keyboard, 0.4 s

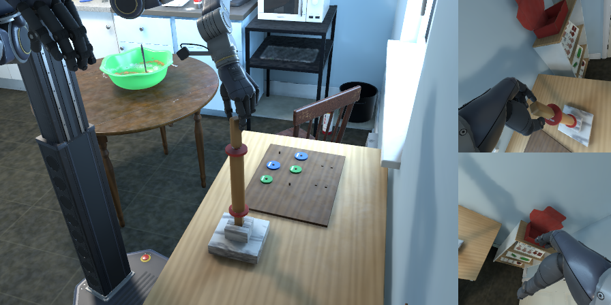R -264 214 605, 0 100 0, 84 0 -54, 96, tips 15 -12 123, 21 106 124, 4 106 125, -13 107 122, -28 104 102. L -4 514 896, 0 100 0, -50 0 86, 22, tips 15 -21 124, 15 -73 125, 7 -44 73, -10 -41 65, -22 -40 58. Base. Camera 933, -2 56 83, 100 4 0

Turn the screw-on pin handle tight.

L> s1 q42 x1 middle -1 0 1 little 0 2 2
